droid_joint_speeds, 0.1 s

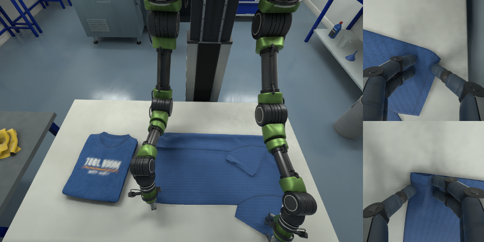R joints 6 24 81 15 -68 158, 668 -260 818, -2 0 -100, -96 -26 2, 24, tips 0 -21 146, 12 20 146, -12 21 146. L joints 4 45 44 19 -54 151, 778 241 818, -2 0 -100, 94 -33 -2, 24, tips 0 21 145, 12 -20 147, -12 -20 147. Torso joints 581. Base. Camera 844 -125 1677, -58 -2 -81, -3 100 0

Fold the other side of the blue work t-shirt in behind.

[0.00, 0.00, 0.00, 0.00, 0.00, 0.00, 0.87, 0.000, 0.011, 0.000, 0.000, 0.000, 0.000, 0.000, 0.000, 0.000, 0.00, 0.00, 0.00, 0.00, 0.00, 0.00, 0.87, 0.000, 0.000, 0.000, 0.000, 0.000, 0.000, 0.000, 0.000, 0.000, 0.000, 0.000, 0.000, 0.00]
